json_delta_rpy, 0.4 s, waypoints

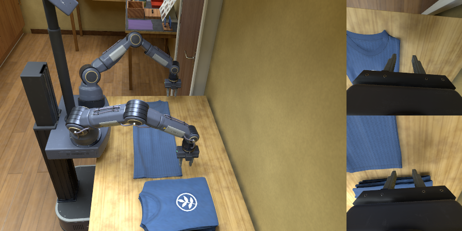R 584 -305 97, 0 0 -100, 100 0 0, 44. L 585 313 97, 0 0 -100, 100 -1 0, 43. Base. Camera 309 -1176 1206, 15 74 -65, 99 -13 9

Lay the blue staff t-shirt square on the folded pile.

{"right": {"position": {"x": -30.5, "y": 28.6, "z": 6.7}, "rotation": {"roll": 0.0, "pitch": 0.1, "yaw": -9.3}, "grip": 0.42}, "left": {"position": {"x": -6.8, "y": -32.7, "z": 6.1}, "rotation": {"roll": 0.0, "pitch": 0.1, "yaw": -9.0}, "grip": 0.42}}
